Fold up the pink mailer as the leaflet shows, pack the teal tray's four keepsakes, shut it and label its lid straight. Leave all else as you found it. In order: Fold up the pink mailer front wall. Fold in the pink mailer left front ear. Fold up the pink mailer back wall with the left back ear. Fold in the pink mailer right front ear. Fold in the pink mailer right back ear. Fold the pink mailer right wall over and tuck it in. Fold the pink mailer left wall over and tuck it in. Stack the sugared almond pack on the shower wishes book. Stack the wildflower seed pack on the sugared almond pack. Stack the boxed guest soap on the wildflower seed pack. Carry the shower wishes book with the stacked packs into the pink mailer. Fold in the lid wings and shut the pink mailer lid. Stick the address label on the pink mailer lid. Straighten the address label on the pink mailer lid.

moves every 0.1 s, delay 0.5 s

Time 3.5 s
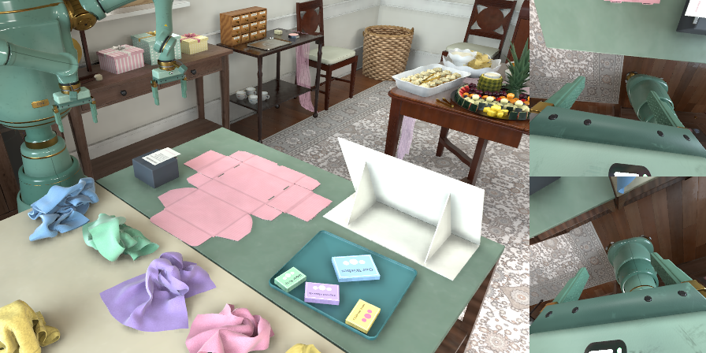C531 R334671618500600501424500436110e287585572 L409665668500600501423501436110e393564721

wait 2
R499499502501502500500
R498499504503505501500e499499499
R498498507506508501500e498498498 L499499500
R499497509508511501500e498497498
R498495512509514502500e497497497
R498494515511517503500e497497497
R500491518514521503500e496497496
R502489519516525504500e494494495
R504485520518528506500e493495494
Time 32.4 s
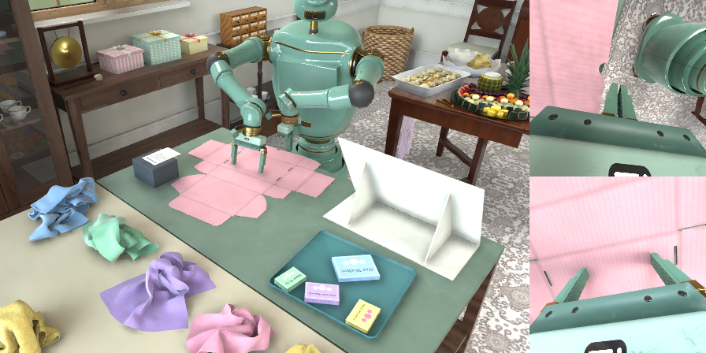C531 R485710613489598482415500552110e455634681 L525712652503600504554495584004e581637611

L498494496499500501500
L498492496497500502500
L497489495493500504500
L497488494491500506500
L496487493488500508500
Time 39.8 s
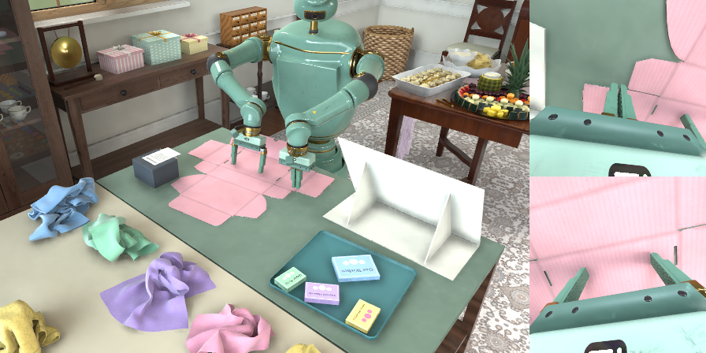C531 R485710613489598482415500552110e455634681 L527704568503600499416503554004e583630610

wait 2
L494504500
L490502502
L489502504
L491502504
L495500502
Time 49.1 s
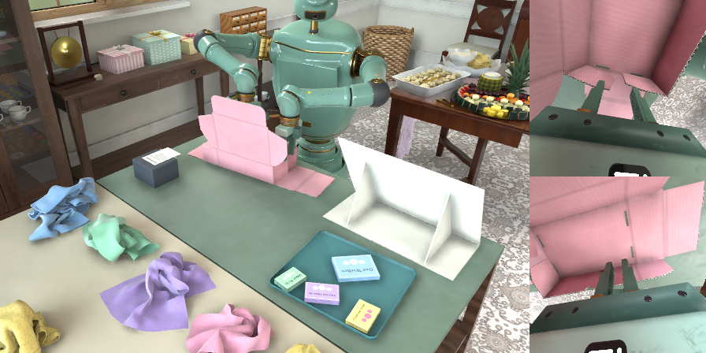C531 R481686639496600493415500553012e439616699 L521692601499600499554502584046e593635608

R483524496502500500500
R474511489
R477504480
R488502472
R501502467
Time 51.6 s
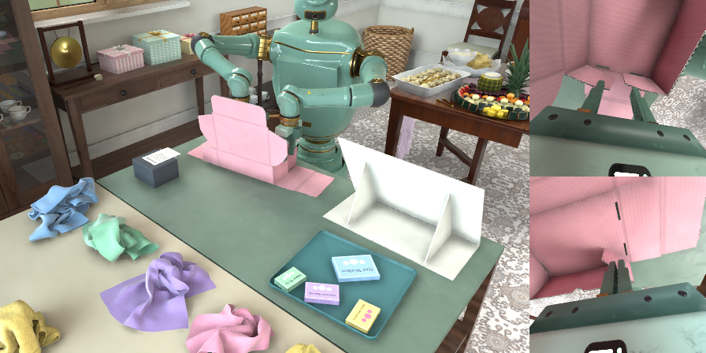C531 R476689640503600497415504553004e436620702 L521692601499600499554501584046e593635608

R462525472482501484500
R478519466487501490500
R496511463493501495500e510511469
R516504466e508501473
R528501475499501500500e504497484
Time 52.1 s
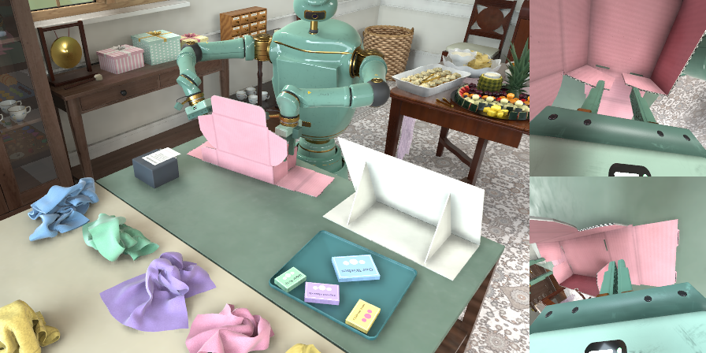C531 R446691640539584463427553542004e422639732 L521692601499600499554501584046e593635608

R522505492498503504500
R512509508496504509500
R508510517497506516500
R510508519500508523500
R517503517505508527500
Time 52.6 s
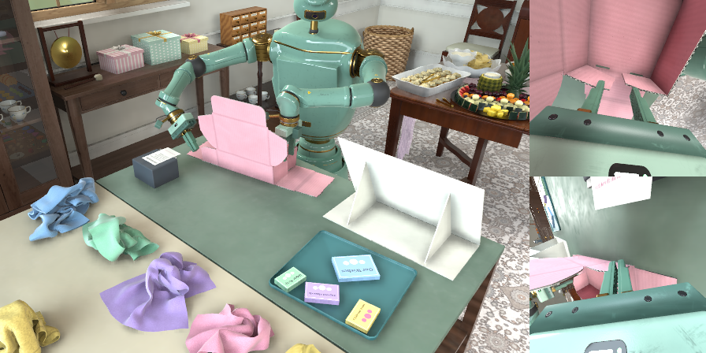C531 R438698624552567447438572530004e426650722 L521692601499600499554501584046e593635608

R523500514510508529500
R527499506515507527500
R530499500518506522500
R533502495517505517500
R534504491513503513500
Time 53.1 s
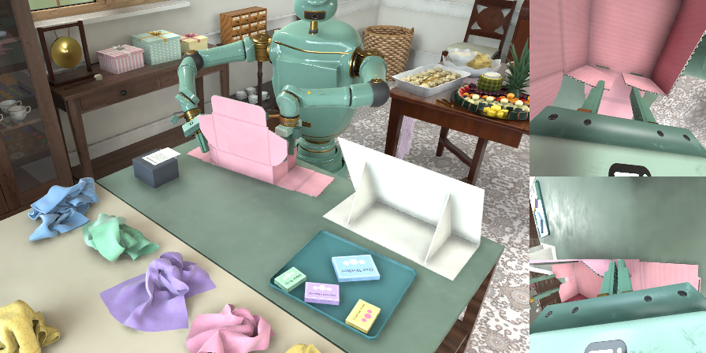C531 R446701628530575441425557534004e423644730 L521692601499600499554501584046e593635608

R530505484507502509500
R522505476503501506500
R511504471500500503500
R502502468499500502500
R497501476
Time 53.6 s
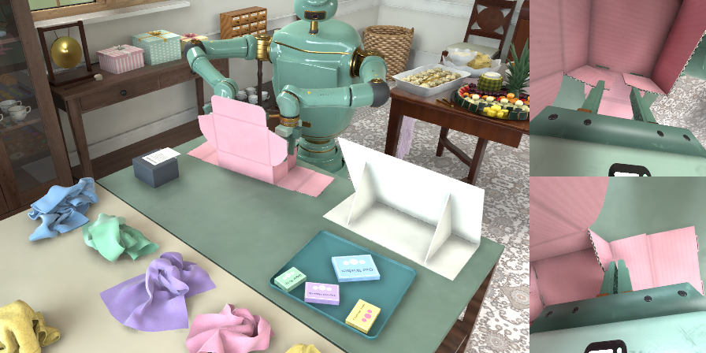C531 R461700631489591461415512551004e429630711 L521692601499600499554501584046e593635608

R497501488
R499492507502500498500
R500479524505500496500
R501472533508500495500
R499472536509500494500
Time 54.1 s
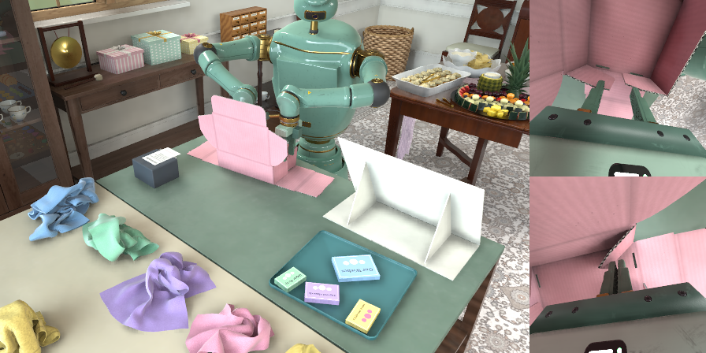C531 R471701619478592466416499554004e442629693 L521692601499600499554501584046e593635608

R485479537510500494500
R467487537511500493500
R455497536511500493500
R451505534510500495500
R452516530509500496500
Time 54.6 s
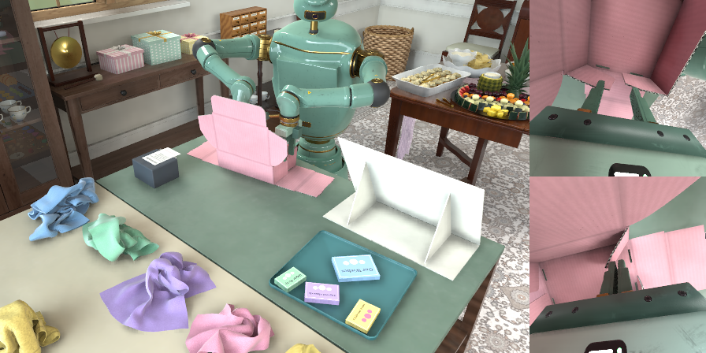C531 R471694624481594470416500554004e439623697 L521692601499600499554501584046e593635608

R453528526508500497500
R455536523508500499500
R456539521507500499500
R465538516505500499500
R478535511503500500500
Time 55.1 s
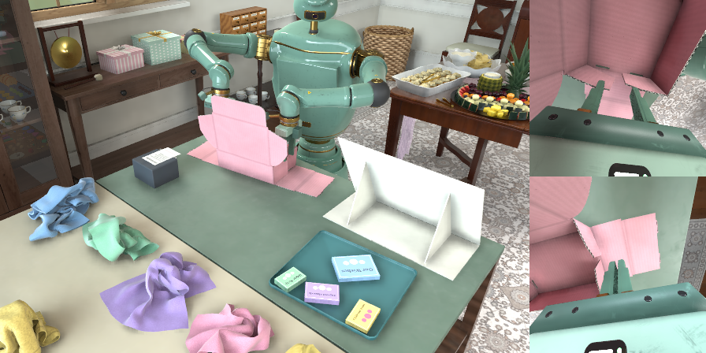C531 R454686645493599488416500554004e428621716 L521692601499600499554501584046e593635608

R489528505502500501500
R496520501
R499512499
R500507498
hold
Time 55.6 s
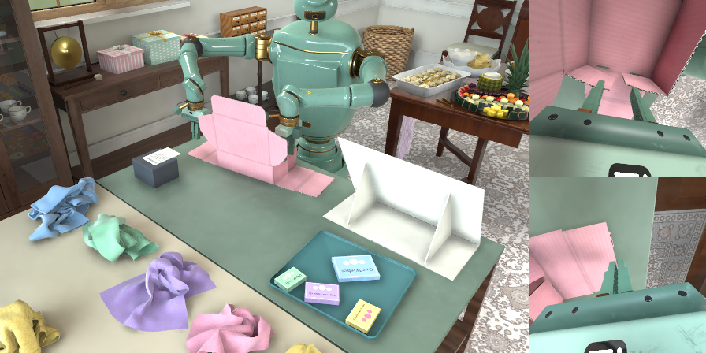C531 R431703657497600501415497553004e423631726 L521692601499600499554501584046e593635608

hold
R502504494
R505502490e503495491
R506502489e503495491
R506502492e502496494
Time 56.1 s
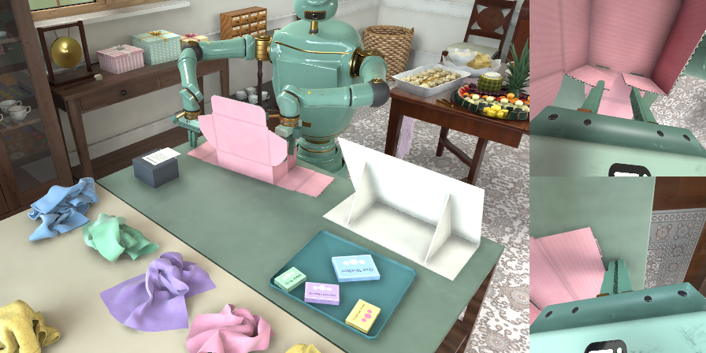C531 R428711659496600502415496553004e423635726 L521692601499600499554501584046e593635608

R504500496499500499500
R504497496499499498500
R504493496496499494500
R505489496493500489500
R506488495490500484500
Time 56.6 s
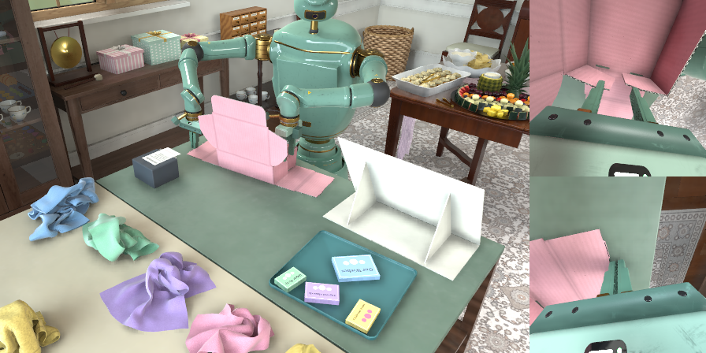C531 R430711656496600503415495553003e424634723 L521692601499600499554501584046e593635608

R507488494488500480500
R510490492487500479500
R513492491487500479500
R516493489488500480500
R518495488489500482500
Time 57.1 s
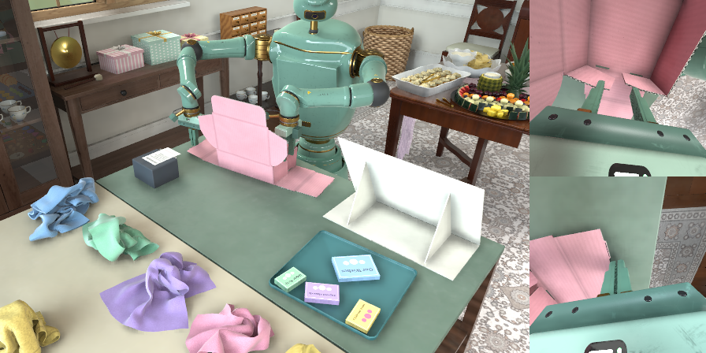C531 R431707656506600496415507553002e423634726 L521692601499600499553501584046e593635608

R520498487490500484500
R520501487491500485500
R519503487493500488500
R518503488495500492500
R518498489
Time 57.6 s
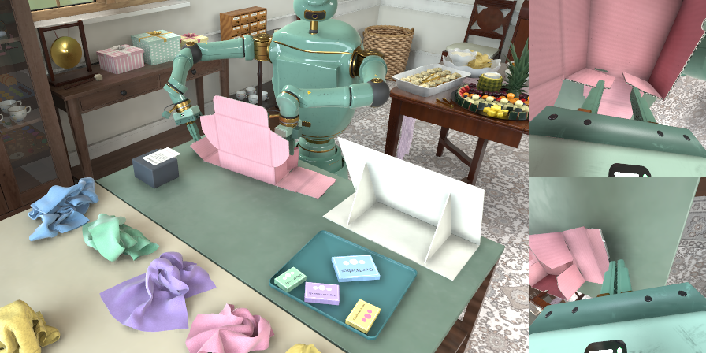C531 R435701653540588475425547547003e421639736 L520692601499600499553501585046e593635608

R517493490499500498522
R515485491
R515480492500500499533e499487495
R518480490 Le499496500
R522482487500500500508
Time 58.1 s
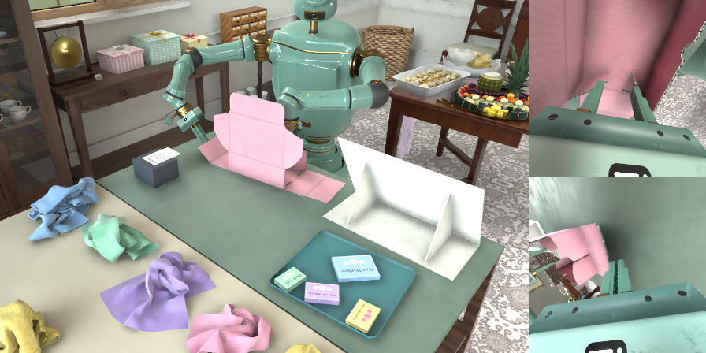C531 R444701647556575465436566540003e422644736 L521694600500600500554500584048e593636608

R527486484501500502500
R530492483502500504503
R528499483505500509500
R523506486508500513500
R517511489509500514500
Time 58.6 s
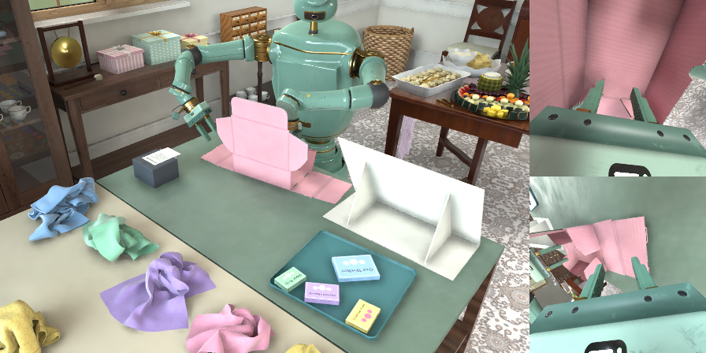C531 R453692641557574465437567540056e422641733 L521694601500600500554500584048e593636608

R513513492508500514500
R511511493506500511500
R510508494506500510497
R507512497510500515497
R502516500514500522500e527477463
